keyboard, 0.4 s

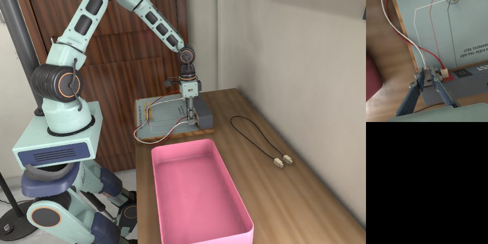R -8 560 991, 0 100 0, -17 0 99, 17. Base. Camera 621, -4 50 86, 100 7 0

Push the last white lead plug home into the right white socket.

> d14 r1 w3 x17
